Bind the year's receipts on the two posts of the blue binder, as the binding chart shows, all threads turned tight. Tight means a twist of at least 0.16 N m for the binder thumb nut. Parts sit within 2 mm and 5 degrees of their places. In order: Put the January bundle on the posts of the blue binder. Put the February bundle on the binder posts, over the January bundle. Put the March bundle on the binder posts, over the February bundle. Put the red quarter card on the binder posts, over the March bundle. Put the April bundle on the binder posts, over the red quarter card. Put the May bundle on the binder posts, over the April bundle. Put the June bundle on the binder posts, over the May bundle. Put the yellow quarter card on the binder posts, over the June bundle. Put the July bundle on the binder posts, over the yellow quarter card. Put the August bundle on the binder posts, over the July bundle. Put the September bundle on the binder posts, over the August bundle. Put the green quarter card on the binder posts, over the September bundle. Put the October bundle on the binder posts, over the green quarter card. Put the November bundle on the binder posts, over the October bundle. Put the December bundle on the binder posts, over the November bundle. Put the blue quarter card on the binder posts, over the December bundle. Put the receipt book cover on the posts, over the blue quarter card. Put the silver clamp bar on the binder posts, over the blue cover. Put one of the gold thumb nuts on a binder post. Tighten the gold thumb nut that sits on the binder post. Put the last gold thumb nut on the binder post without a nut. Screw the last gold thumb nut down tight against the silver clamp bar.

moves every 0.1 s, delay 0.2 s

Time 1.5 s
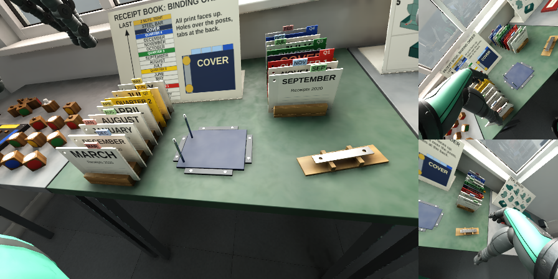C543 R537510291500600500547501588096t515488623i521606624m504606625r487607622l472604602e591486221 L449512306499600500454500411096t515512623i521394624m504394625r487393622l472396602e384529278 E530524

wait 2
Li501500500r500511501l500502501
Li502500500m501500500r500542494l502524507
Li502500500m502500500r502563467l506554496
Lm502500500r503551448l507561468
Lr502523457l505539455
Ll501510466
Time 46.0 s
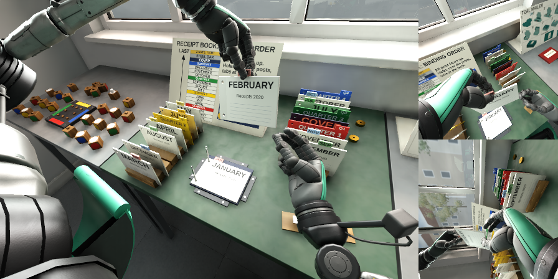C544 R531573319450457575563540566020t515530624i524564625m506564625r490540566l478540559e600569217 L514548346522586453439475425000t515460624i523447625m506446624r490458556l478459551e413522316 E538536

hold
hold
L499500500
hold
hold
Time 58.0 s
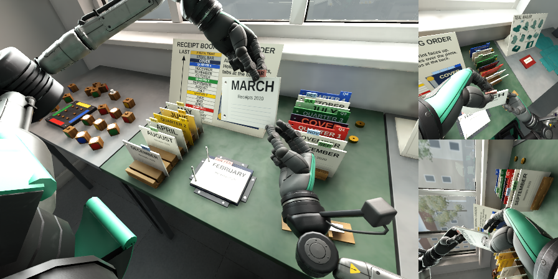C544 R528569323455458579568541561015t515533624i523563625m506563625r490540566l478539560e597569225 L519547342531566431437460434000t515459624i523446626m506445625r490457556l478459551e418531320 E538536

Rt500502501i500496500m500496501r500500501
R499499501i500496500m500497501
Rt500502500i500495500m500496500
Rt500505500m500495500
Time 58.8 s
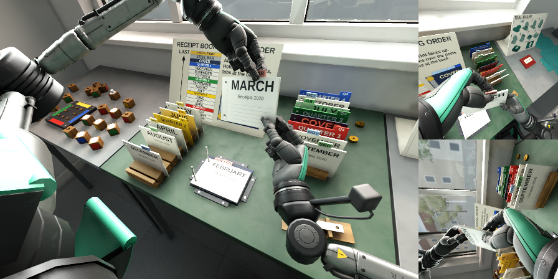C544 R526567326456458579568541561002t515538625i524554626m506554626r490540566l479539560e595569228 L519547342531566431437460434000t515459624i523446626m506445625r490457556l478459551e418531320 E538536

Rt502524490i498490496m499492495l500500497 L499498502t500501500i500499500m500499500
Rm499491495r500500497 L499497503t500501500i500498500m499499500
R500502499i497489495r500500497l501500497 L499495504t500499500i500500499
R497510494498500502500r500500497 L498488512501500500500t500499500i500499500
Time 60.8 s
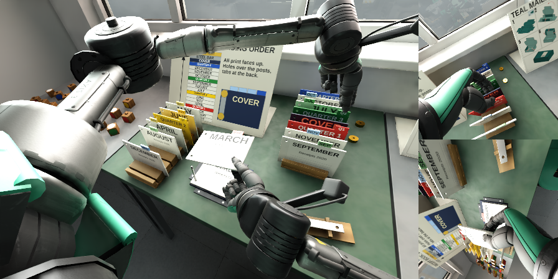C544 R507588316470505595516599500000t515540624i523553625m506553624r490543556l478541551e583579230 L573572343523596484451497413015t515468624i523438626m507438625r490460566l478461560e465527329 E538536

R499505499500500500500 L499507499e499502500
L500500499
hold
R500500501 L500501500
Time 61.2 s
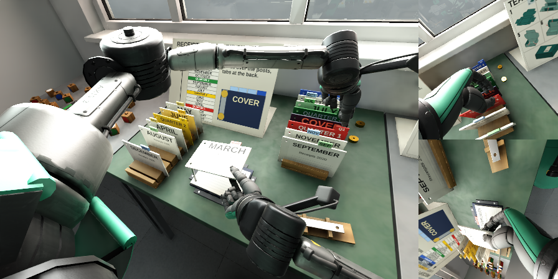C544 R506596315469509595511599494000t515540624i523553625m506553624r490543556l478541551e583581228 L576583342523597488452500412015t515468624i523438626m507438625r490460566l478461560e467531328 E538536

R499503500501501501500 L500508500
R498506499502502502500 L500516500500499500500
R499508499502503502500 L501518499
R499508499 L502516499
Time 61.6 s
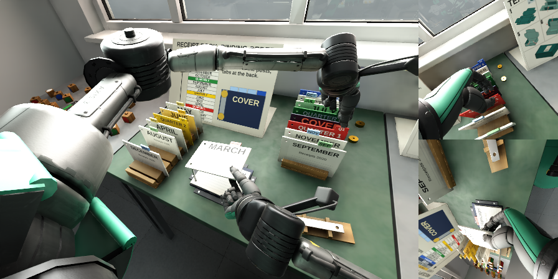C544 R505596315470509595510599494000t515540624i523553625m506553624r490543556l478541551e583582228 L576585342523597488452500412015t515468624i523438626m507438625r490460566l478461560e467531329 E538536

R499507499501501501500 L502513499
R499507500 L502509499t500499501i500504500m500503500
R500507500 L501505499t500497501i500506500m500505500
R500506500 L500503499t500496500i500506499m500505500
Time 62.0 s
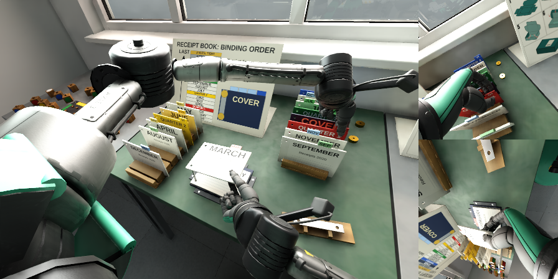C544 R505599315472506596508600496000t515540624i523553625m506553624r490543556l478541551e582584226 L576591342523597488453500412015t515468624i523438626m507438625r490460566l478461560e469535328 E538536

R500504500 Lt500494500i500506500m500505500
L500500500t500494500i500506500m500505500
Lm500505500
Li500502499m500502500
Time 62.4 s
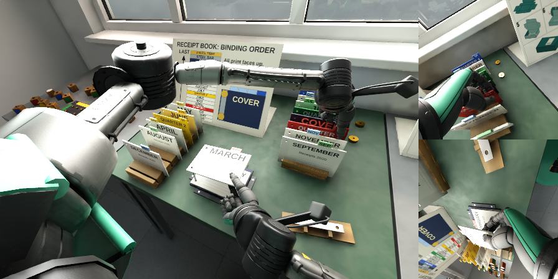C544 R505602315473506596507600496000t515540624i523553625m506553624r490543556l478541551e581585226 L577593342523597488453500412005t515464624i523445625m507444625r490460566l478461560e469536328 E538536

Lt501490497i499505498m499503498r500500499l501500499
Lt502482492i498509496m499506495r500500497l501500497
Lt502476489i497512495m499510494
Lt502478490r500500497l501500497
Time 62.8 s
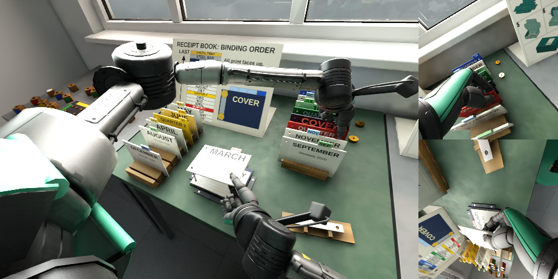C544 R505603315473506596507600496000t515540624i523553625m506553624r490543556l478541551e581585226 L577593342523597488453500412000t515462625i524447626m506447626r490460566l478461560e469536328 E538536

R500501499 L500498499i496513495r500500497l501499497
R499510500499500497500 L500489499
R499519501496500494500 L500478500r500500497l500500498
R498519502494500492500 L500468500r500499497l500500498e498484500
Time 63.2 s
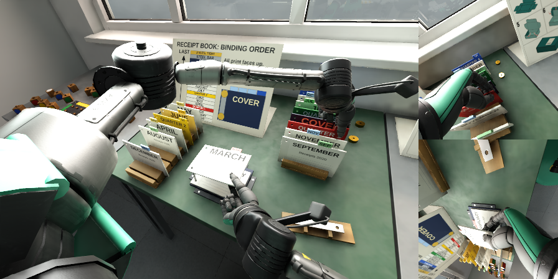C544 R505603315473506596507600496000t515540624i523553625m506553624r490543556l478541551e581585225 L577594342523597488453500412000t515460624i524448626m507447624r490460562l479461557e469536328 E538536

R498514502492500492500 L500462500500499500500e498482500
R499507502491500492500 L500454500r500499498l500499498e499480499
R499501501490500494500t501515494i498490496m500494497 L499451501e500479498
R498498502t500505498i499496498m500498499 L496447501499501500500e497479498
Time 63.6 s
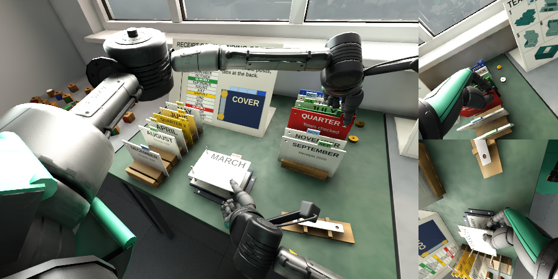C544 R505610316474514595516598490000t515540623i523554625m506553624r490543556l478541551e579584229 L577583342523597488453500412000t515460624i523448626m507447625r490460559l479460554e468530328 E538536

R498500502498500499500t500499500i500499500m500501500 L490451499497501500500r500499499l500499499e492483499
R498500502t500498501i500500499 L475463499493503501500e477488501
Rt499497500i500501499m500501499 L461475498489505501500e465496503
Rt499497500i500502500m500502500 L451483498486506501500r500499499e458503503
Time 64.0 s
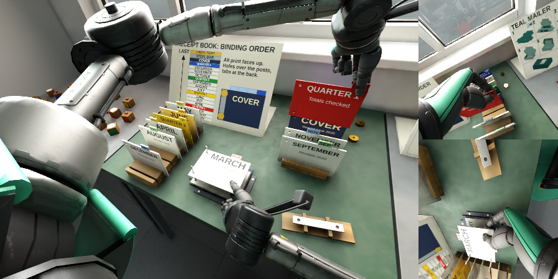C544 R505611315475526593523595480000t516540623i523556626m506554625r490543556l478541551e577583232 L575562342523596487453500412000t515460624i523448626m507447625r490459557l478459552e466522328 E538536

R500501500t499495500i500505500m500505500r500499501l500499501 L448489498485507502500e457506501
R506499499t500495500i500505500m500507501r500499502l501498503 L449490498485507502500
R513500497i500503500m500507502r500498506l500499505 L450490497486507502500
R516501497t500499500m501508502r500499504l500499504 L450490497485507502500
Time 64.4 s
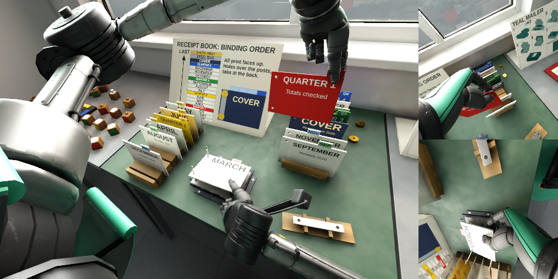C544 R505611316475526593523595480006t515536624i524559626m506556624r490543556l478541551e577583232 L556551340520593468446483418000t515460624i523448626m507447625r490458556l478458551e450522329 E538536

R516501496r500497504 L451491497485506502500
R515500496t500500501i500499500m501504501r500498503l501500502 L458493498488505502500
R514498497501499499500m500499500r500499503 L468495498491505501500
R509492498505499497500m500497500r500500502l501500502 L483497499494503501500
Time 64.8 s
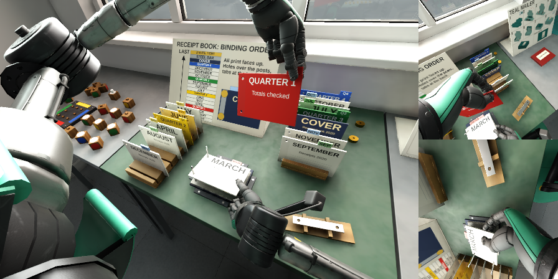C544 R510611315475526593523595479015t515532624i524562626m507564626r490540561l478539556e581582229 L534547338515584448439467428000t515460624i523448626m507447625r490458556l478458551e434525326 E538536

R504486499509498494500r500500502l500500502 L494499500
R501482499513498492500r500501502
R501479500515497491500l500500502
R502478500516497491500
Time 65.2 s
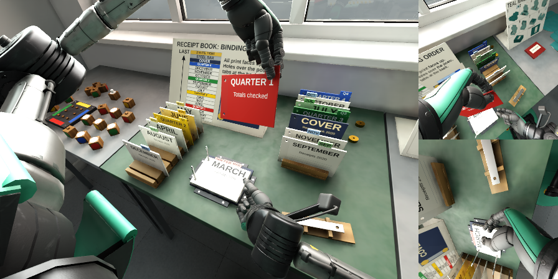C544 R514608314474521594527595486014t515532625i524561626m507562626r490539565l479539558e585580227 L526545337512580441436460434000t515460624i523448626m507447625r490458556l478458551e429526325 E538536

R505478500517497491500t500499500i500501500
R508479501517497490500
R511480502516497490500m500501500
R513481503516497491500
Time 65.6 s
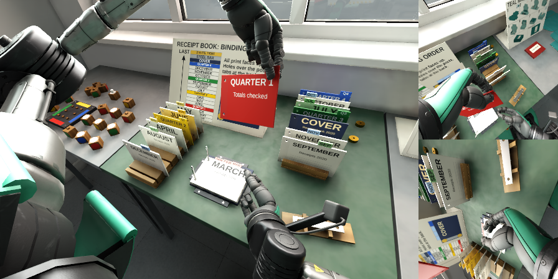C544 R515600314472505596539592506014t515532625i524561626m507562626r490540566l479539560e588578226 L526545337511580441437460434000t515460624i523448626m507447625r490458556l478458551e429526325 E538536

R513481504517497491500t500499500i500501500
R513481504517497490500
R514481503516497490500m500501500
R514481503516497491500
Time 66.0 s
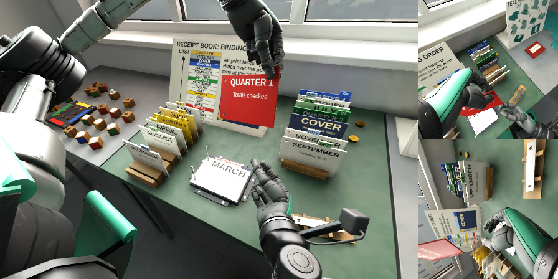C544 R520589315466484593551579532016t515531625i524562626m507563626r490540566l479539560e593575224 L526545337511580441437460434000t515460624i523448626m507447625r490458556l478458551e429526325 E538536

R514480504517497491500t500499500i500501500
R514481504517497491500
R513481504516497491500m500501500
R512484503513497492500
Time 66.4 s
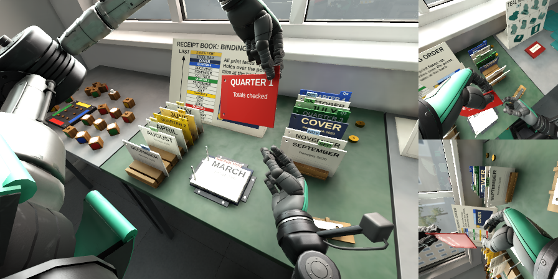C544 R526580317459468585560561552018t515530625i524563626m507563626r490540566l479539560e597572220 L526545337511580441437460434000t515460624i523448626m507447625r490458556l478458551e429526325 E538536

R509488502510498494500
R505493501506499496500
hold
hold
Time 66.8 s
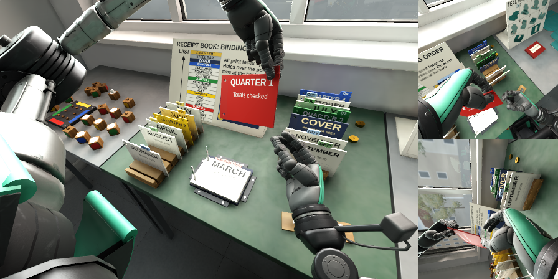C544 R530573318451457576563542565019t515530625i524564626m507564626r490540566l479539560e600569218 L526545337511580441437460434000t515460624i523448626m507447625r490458556l478458551e429526325 E538536

R500500500
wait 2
R495493506499504501500
R489487512497506501500t500501500i500499500m500499500
R487487514497505500500
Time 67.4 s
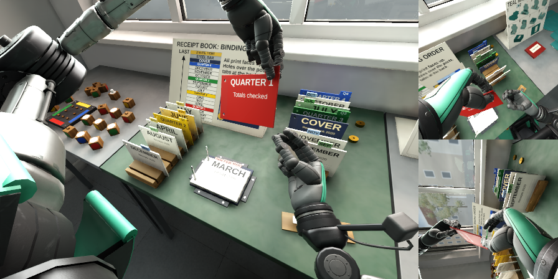C544 R531573318450457575564540566019t515530625i524564626m507564626r490540566l479539560e601569218 L526545337511580441437460434000t515460624i523448626m507447625r490458556l478458551e429526325 E538536

R490491514498503500500t500502500
R492493513t500506498i500497499m499497498r500500499l500500499
R494494510t500504500i500496500m500496500r499500500l501500500
R496495506t500504500i500495500m500495500
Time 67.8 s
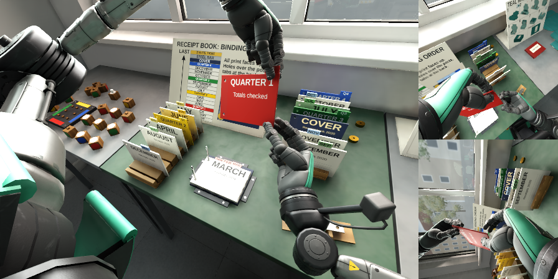C544 R527568324455459579568543560017t515531625i524563626m507563626r490540566l479539560e596569225 L526545337511580441437460434000t515460624i523448626m507447625r490458556l478458551e429526325 E538536

R498497503i500496500m500496500
R499499501t500504500i500494500m500494500
Rt500504500i500495500m500495500
R500500500t500504500i500494500m500495500
